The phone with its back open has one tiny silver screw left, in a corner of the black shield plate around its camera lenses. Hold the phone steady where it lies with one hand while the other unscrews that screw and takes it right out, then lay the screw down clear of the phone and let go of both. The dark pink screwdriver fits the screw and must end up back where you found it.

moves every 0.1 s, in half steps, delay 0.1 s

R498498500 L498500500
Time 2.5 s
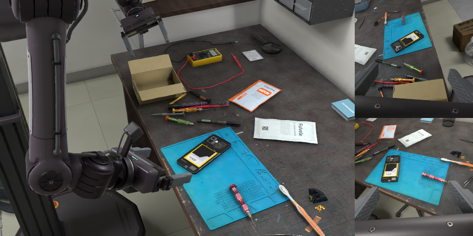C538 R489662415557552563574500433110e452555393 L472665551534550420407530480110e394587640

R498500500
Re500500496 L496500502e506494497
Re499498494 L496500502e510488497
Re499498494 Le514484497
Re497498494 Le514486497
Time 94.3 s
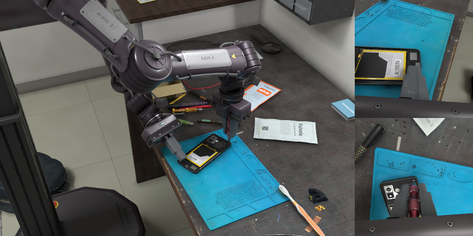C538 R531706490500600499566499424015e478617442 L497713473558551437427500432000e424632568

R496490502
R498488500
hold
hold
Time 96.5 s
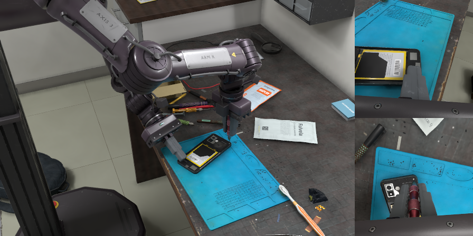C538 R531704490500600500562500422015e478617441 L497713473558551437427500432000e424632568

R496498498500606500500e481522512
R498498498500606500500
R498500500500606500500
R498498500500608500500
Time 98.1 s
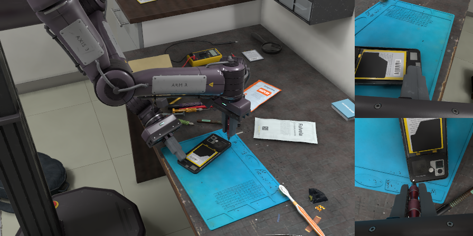C538 R530704490500600500449500586015e455636458 L497713473558551437427500432000e424632568

R498498500500606500500
R500498502498606500500
R500498502498606500500
R498498502500606498500
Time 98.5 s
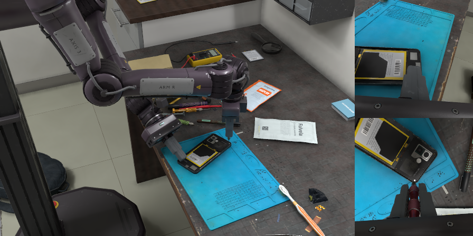C538 R531704490499600500528500596015e448638463 L497713473558551437427500432000e424632568

R498498500500606498500
R498498500500606500500
R500498500500606500500
R500498500500606500500
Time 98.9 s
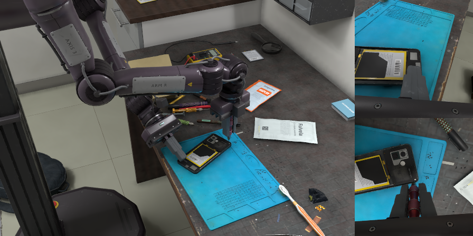C538 R530704490500600500590500544015e444639465 L497713473558551437427500432000e424632568

R500498502500606498500
R500498502498606498500
R498500500498606500500
R498498498500606500500
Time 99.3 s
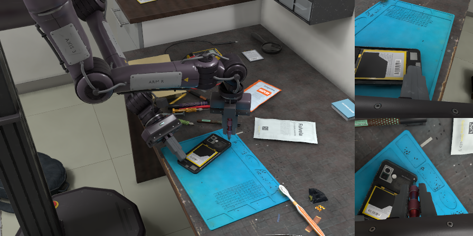C538 R531704490500600500594500465015e444639468 L497713473558551437427500432000e424632568

R500498500500606500500e507498511
R500498500500606500500
R500500498500606500500
R498500498500598500500e521488534
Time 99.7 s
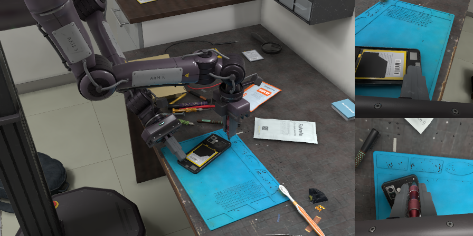C538 R531704490500600500538500408015e445639471 L497713473558551437427500432000e424632568

R498500500498560500500
R498500502498520500500
hold
hold
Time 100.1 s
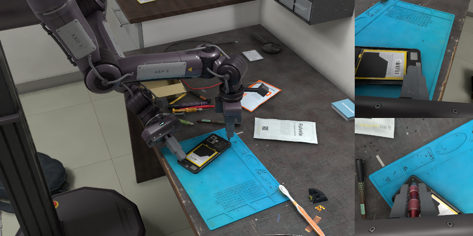C538 R531705490500600500501500400015e447637474 L497713473558551437427500432000e424632568

hold
R498500500
R498502502
hold
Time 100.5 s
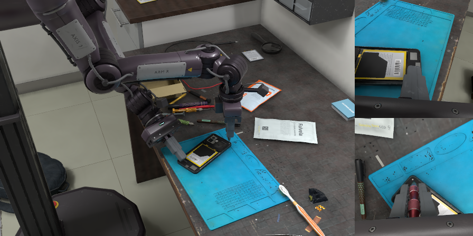C538 R531705490500600500502500400015e447637475 L497713473558551437427500432000e424632568

R500500502
R500502500
hold
hold
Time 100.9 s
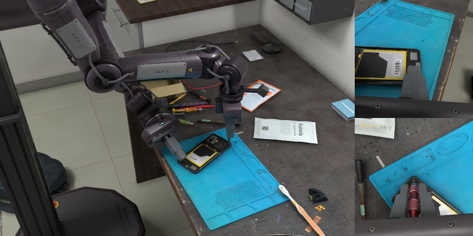C538 R531706491500600500502500400015e447637475 L497713473558551437427500432000e424632568

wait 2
R498498502
hold
R498500502
hold
R498500500
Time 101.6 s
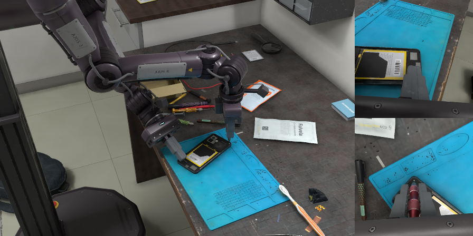C538 R531706491500600500502500400015e447637475 L497713473558551437427500432000e424632568

hold
hold
R498500500500454500500
R498502500500408500500
R498502502500394500500
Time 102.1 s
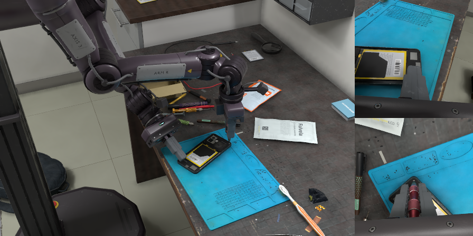C538 R531706491500600500535500406015e446638473 L497713473558551437427500432000e424632568

R498502502500392500500
R498502502500390500500
R498502502500392500500
R498502502502392500500
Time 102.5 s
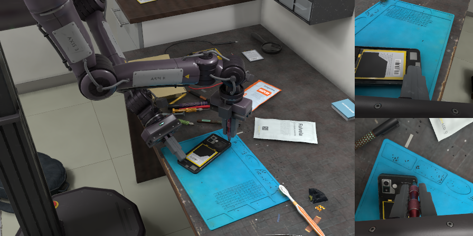C538 R531706491500600499593500462015e445639468 L497713473558551437427500432000e424632568

R496502502502398500500
R496502502500436500500
R496502502500478500500
hold
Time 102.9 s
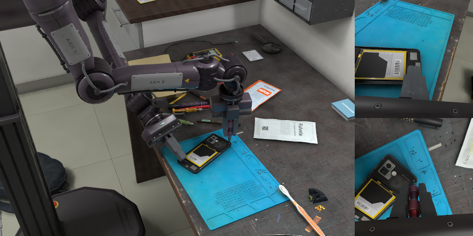C538 R531706491500600499599500510015e444639466 L497713473558551437427500432000e424632568

hold
R496500502
hold
hold
R498498502
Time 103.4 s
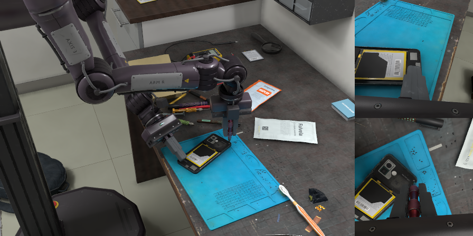C538 R531706491500600500600500510015e444639466 L497713473558551437427500432000e424632568

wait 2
R498496502
hold
R498496500
R498496500
hold
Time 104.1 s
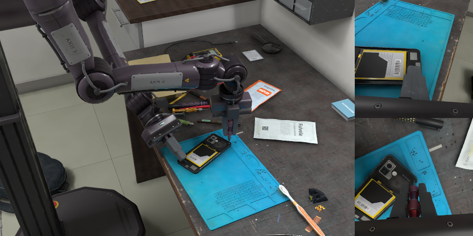C538 R531705491500600500600500510015e444639467 L497713473558551437427500432000e424632568

R498496500
hold
hold
hold
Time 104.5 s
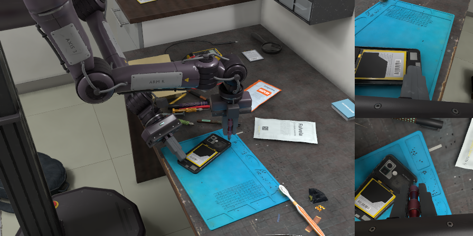C538 R531705491500600500600500510015e444639467 L497713473558551437427500432000e424632568

hold
R500500498
R500502498
hold
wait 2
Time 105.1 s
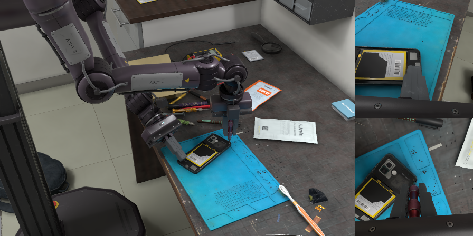C538 R531706491500600500600500510015e444639467 L497713473558551437427500432000e424632568

R498498502
hold
R498500502
hold
R498500500
R498500500
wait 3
R498502500
hold
hold
R496502496
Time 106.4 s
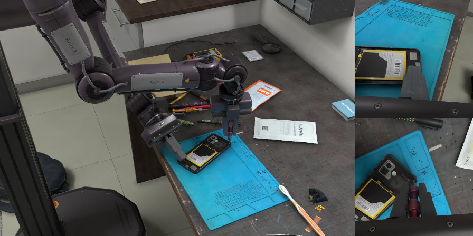C538 R531706491500600500600500510015e444639467 L497713473558551437427500432000e424632568

hold
R496502496
hold
R498502498
R498502500
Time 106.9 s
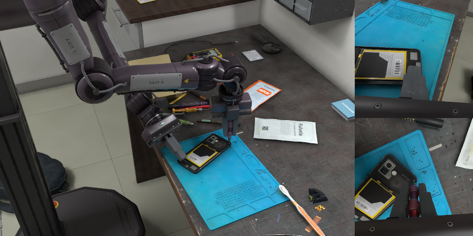C538 R531706491501600500599499510015e444639467 L497713473558551437427500432000e424632568

hold
hold
R496504498500478500500
R496506498500442500500
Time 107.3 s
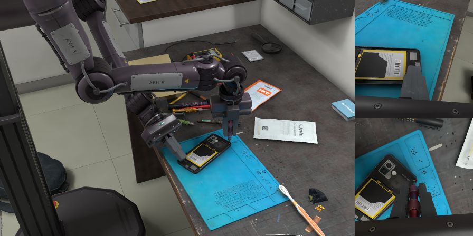C538 R531706491501600500599499516015e444639466 L497713473558551437427500432000e424632568

R496506500498418500500
R496508498498410500500
R498508498500408502500
R496508498500406502500
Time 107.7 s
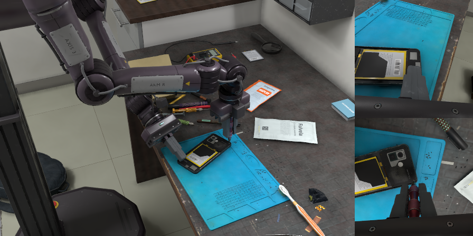C538 R531706491501600501569499572015e445639464 L497713473558551437427500432000e424632568

R496508498498406500500
R496506498498408500500
R496506498498408500500
R496506498500406500500
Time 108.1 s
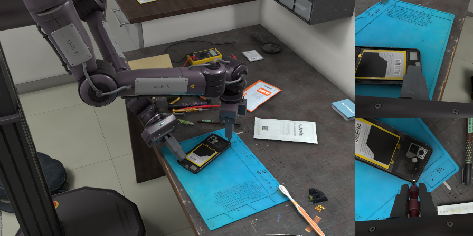C538 R531706491501600500507500600015e448638462 L497713473558551437427500432000e424632568

R496506498500406502500
R496506498498408502500
R496506498498408500500
R496504498498406500500
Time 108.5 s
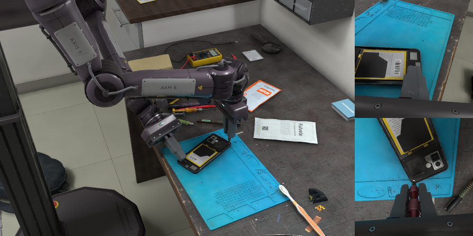C538 R531706490501600500441500581015e453637459 L497713473558551437427500432000e424632568

R496504498498414500500
R498506498500450502500
R496506498500482502500
hold
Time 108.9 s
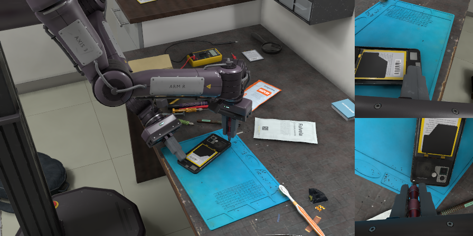C538 R531706490500600501415500552015e457635456 L497713473558551437427500432000e424632568

hold
R496504498
R496502498
R496502496
